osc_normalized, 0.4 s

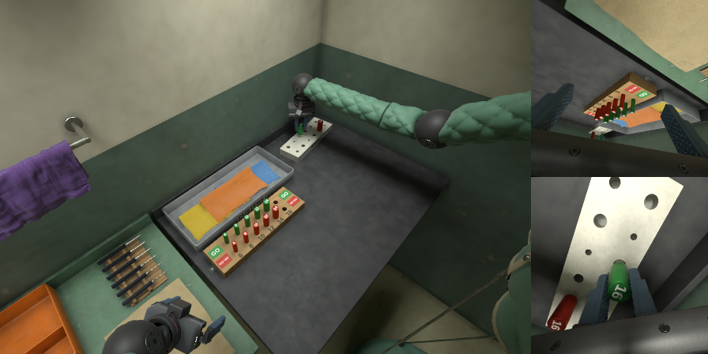R 930 -389 80, 0 0 -100, 71 71 0, 24. L 568 395 186, 23 -53 -82, 92 40 -1, 110. Base. Camera 291 411 854, 51 -45 -73, -70 -71 -4

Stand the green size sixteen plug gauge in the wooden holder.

[-0.035, 0.032, 0.340, 0.000, 0.000, 0.000, 0.66, 0.000, 0.000, 0.000, 0.000, 0.000, 0.000, -1.00, 0.000, 0.000, 0.000]
